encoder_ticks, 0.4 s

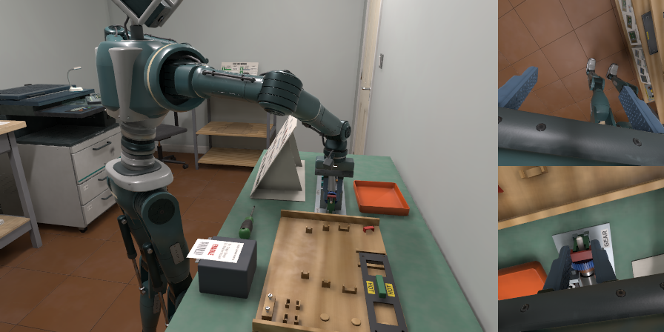R joints 87 78 -114 90 -91 63 153, 397 -492 69, 0 -1 -100, -63 78 0, 27. L joints -31 114 31 121 107 -79 42, 367 327 270, 0 0 -100, 0 -100 0, 110. Torso joints 510. Base. Camera -402 -1090 532, 58 73 -35, 78 -62 -1
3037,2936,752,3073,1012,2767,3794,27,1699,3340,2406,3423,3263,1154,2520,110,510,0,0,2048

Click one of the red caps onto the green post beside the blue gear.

3028,2930,750,3066,1013,2756,3792,0,1699,3341,2407,3423,3263,1155,2521,110,510,0,0,2048
